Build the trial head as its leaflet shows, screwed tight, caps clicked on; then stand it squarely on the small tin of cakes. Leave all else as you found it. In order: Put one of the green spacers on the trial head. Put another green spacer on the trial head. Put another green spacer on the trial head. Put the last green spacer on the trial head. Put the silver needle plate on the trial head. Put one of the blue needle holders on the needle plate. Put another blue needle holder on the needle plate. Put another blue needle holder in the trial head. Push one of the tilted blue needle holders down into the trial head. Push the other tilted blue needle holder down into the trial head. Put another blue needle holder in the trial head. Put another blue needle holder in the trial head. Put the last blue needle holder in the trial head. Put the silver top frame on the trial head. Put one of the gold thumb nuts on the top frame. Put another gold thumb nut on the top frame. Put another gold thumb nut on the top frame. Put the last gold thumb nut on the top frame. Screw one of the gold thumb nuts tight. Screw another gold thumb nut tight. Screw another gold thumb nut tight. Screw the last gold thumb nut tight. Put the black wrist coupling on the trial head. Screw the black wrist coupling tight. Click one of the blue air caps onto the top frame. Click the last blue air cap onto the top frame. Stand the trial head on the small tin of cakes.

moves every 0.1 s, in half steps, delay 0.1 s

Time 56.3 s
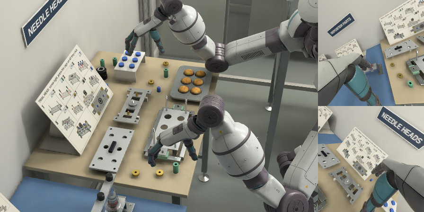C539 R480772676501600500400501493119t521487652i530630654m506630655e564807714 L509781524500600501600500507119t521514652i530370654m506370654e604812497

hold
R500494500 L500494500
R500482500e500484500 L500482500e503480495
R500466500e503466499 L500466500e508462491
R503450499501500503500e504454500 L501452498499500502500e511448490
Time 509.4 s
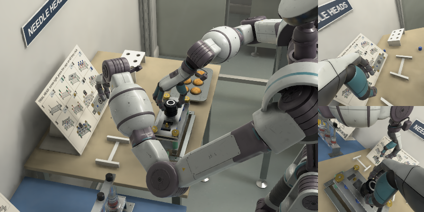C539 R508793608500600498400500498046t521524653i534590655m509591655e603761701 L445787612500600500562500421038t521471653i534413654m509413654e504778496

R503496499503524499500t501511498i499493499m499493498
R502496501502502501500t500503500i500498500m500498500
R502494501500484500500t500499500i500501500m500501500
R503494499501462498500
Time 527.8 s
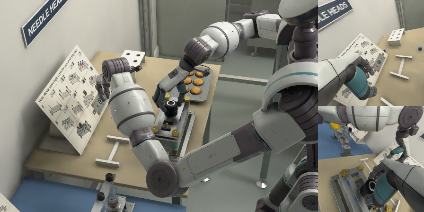C539 R508793608501600499403500477046t521524653i534590655m509591654e605756705 L445787612500600500562500421038t521471653i534413654m509413654e504777496

R503496499500556500500
R503496499500536500500
R503496499503520499500
R503496499503510499500
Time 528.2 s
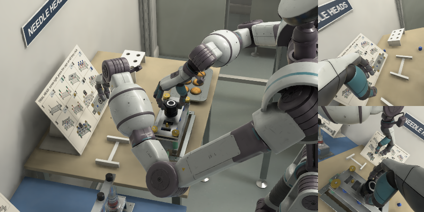C539 R508793608500600498401500513046t521524653i534590655m509591654e600765698 L445787612500600500562500421038t521471653i534413654m509413654e504777496

hold
hold
R503496499501490498500t502512498i499493499m499493498
R503494499501480498500t500504500i500498500m500498500
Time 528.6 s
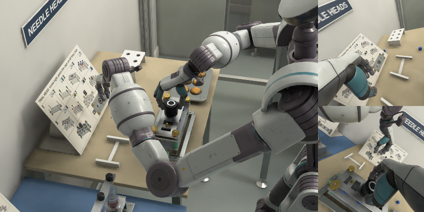C539 R508793608500600500401500515046t521524653i534590655m509591654e598766697 L445787612500600500562500421038t521471653i534413654m509413654e504777496

R503494499500462500500t499500500i500501500m500501500
R502494501500446500500t499500500
R502494501500430500500t500499500m500501500
R500496500500418500500i500500499
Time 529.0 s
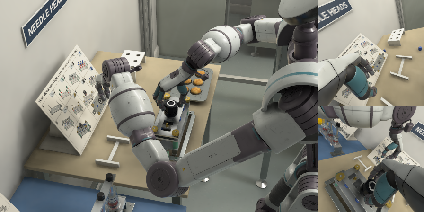C539 R508793608500600501402500482050t521523653i534593655m509593655e602760702 L445787612500600500562500421038t521471653i534413654m509413654e504777496

R499498502498416499500t500497500i500502500m500502500
R499498502498420499500t500494500i500507500m501507499
R499500502498420499500t500493500i499510500m501509499
R497500501498418499500i500507500m500507499
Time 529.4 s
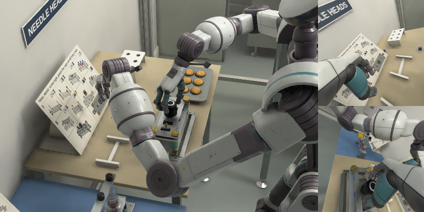C539 R508793608500600501430501429059t521518653i534597655m509598655e605751707 L445787612500600500562500421038t521471653i534413654m509413654e504777496

R497500501498418499500i500502500m499502500
R497500501498416499500
R497500501498412499500
R496500500501418498500m500499500
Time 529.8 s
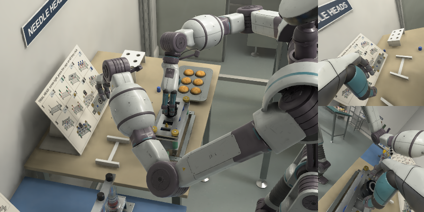C539 R508793608499600500485500401067t521515653i534601655m509602654e597749705 L445787612500600500562500421038t521471653i534413654m509413654e504777496

R497502498501430498500t500501500
R498502499501446498500t500505500i500496500m500497500
R500502500501464498500t500508500i500493500m500493500e462496485
R500500500501486498500t500510500i500490500m500490500
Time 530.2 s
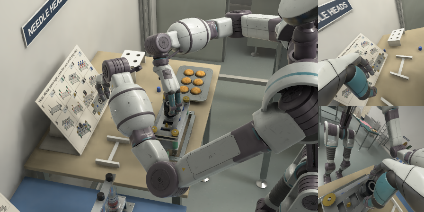C539 R507793608499600499532499405062t521517653i534599655m509600654e584752699 L445787612500600500562500421038t521471653i534413654m509413654e504777496

R500500500501508498500t500511500i500489500m500489500
R503500499501530498500t500498500i500489500m500489500
R503500499500548500500t500499500i500499500m500498500
R503500499500564500500t502507499i499498499
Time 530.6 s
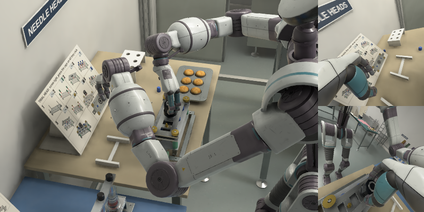C539 R507793608500600500521500402049t520520654i534588655m509589655e584751699 L445787612500600500562500421038t521471653i534413654m509413654e504778496

R502498504500580500500t502516498i499497499m500498499
R503498502497586501500t503520497i499494499m500495498
R504498500496584502500t503517497m500493498e566484526
R503498499498580503500t503518497i499490498m500490497
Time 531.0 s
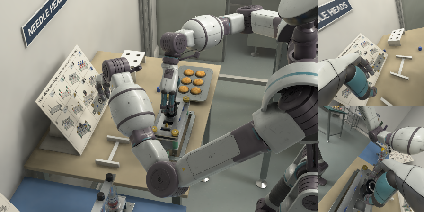C539 R508793608501600500463501407047t520524653i534590655m509591655e597750705 L445787612500600500562500421038t521471653i534413654m509413654e504778496

R504496498499580502500t503517497
R504496498499580502500i499489498
R503496499499580502500
R503496499499582502500
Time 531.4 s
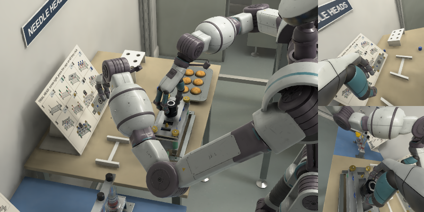C539 R508793608501600500417501444046t521524653i534590655m509591654e605749707 L445787612500600500562500421038t521471653i534413654m509413654e504778496

R506496499499584502500
R506496499501576503500
R503496499502562501500
R503496499502544501500
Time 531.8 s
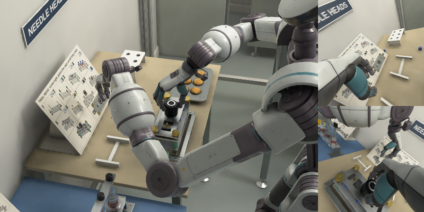C539 R508793608500600499400500497046t521524653i534590655m509591654e603759702 L445787612500600500562500421038t521471653i534413654m509413654e504778496

R503496499501528498500
R503496499501514498500
hold
hold
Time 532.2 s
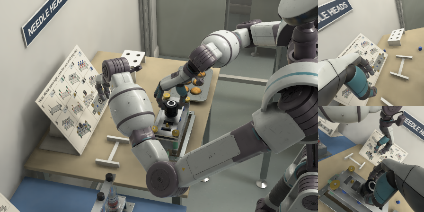C539 R508793608500600499401500515046t522524653i534590655m509591654e598764698 L445787612500600500562500421038t521471653i534413654m509413654e504778496

R503496499501490498500t501512498i499493498m500493498
R503494499501480498500t500503500i500498500m500498500e511476516
R503494499500462500500t500499500i500501500m500501500
R502494501500446500500
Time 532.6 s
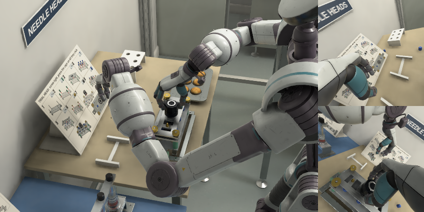C539 R508793608500600500400500505048t522523654i535591655m509591655e599762699 L445787612500600500562500421038t521471653i534413654m509413654e504777496

R502496501500430500500m500501500
R500496500500418500500t500499500i500500499
R497498501500416500500t500496500i500502500m500503500
R497498501497418501500t500494500i500508500m500507499
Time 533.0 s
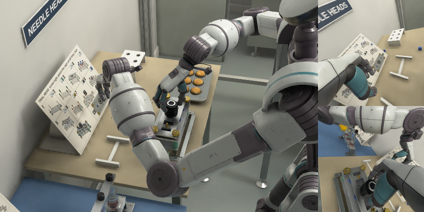C539 R508793608500600501412501453051t522522653i535593655m509594655e605753706 L445787612500600500562500421038t521471653i534413654m509413654e504777496

R499498502497420501500t500493500i499511500m500509499
R499498502498422499500i499507500
R497500501499422497500t500498500i499502500m500502500
R497500501499418497500i500499500
